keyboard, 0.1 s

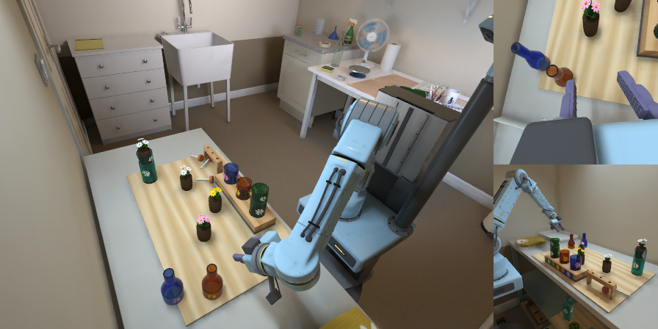R 16 593 377, -57 67 48, 64 0 77, 56. Base. Camera 762, 4 62 78, 100 -6 0

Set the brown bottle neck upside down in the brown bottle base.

> a10 f8 s11 q2 x11
